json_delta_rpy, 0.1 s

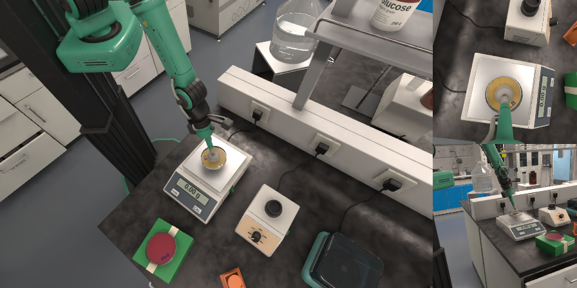R 401 -297 101, 20 -19 -96, -40 -91 9, 0. Camera 413 -638 742, -1 53 -85, 100 -2 -2

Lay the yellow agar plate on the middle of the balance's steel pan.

{"arm": {"position": {"x": 0.1, "y": 0.6, "z": -4.3}}}
